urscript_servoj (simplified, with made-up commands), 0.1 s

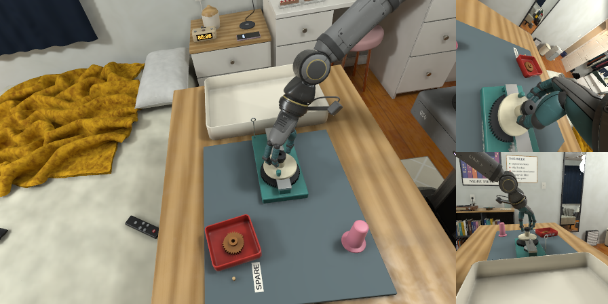R joints 31 43 39 93 -4 24 -41, 579 54 106, -1 -2 -100, 79 61 -2, 37, tips 13 14 105, 20 64 106, 5 64 105. Torso joints 544. Base. Camera 669 484 634, 6 -66 -75, -99 7 -14
servoj([0.5486, 0.7450, 0.6823, 1.6149, -0.0747, 0.4214, -0.7167])
rq_move(137)
set_thumb([0.013, 0.014, 0.105])
set_index([0.020, 0.064, 0.106])
set_middle([0.005, 0.064, 0.105])
set_torso([0.544])
set_base([0.000, 0.000, 0.0000])

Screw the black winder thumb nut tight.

servoj([0.6357, 1.0346, 0.9044, 1.2759, -0.1487, 0.8928, -1.2712])
set_middle([0.005, 0.065, 0.105])
